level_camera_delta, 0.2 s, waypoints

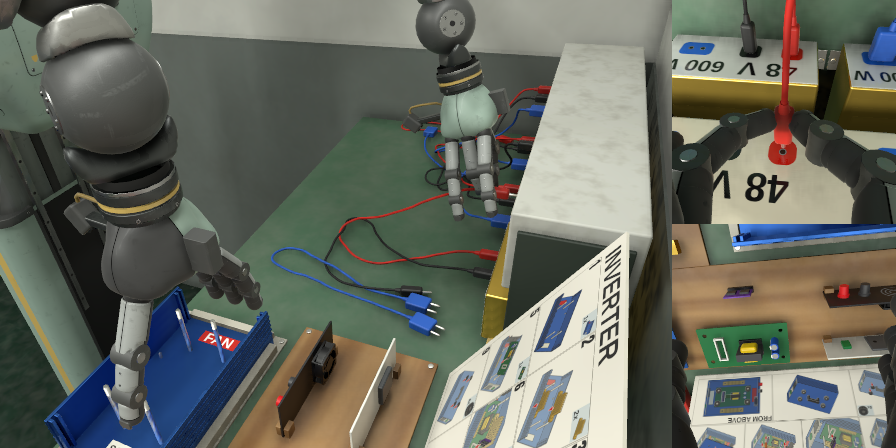R -159 352 336, 0 100 0, 42 0 91, 126, tips 0 -75 145, 23 74 147, 0 74 147, -23 74 147. L 193 412 673, 28 94 -22, 47 6 88, 7, tips 0 12 143, 23 -78 145, 0 -12 145, -23 -77 145. Base. Camera 567, -4 57 82, 100 7 0

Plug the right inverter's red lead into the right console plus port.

R500500500500500500500 L505500497500500500493t500470481i500500500m500544467r500500500 B500500500
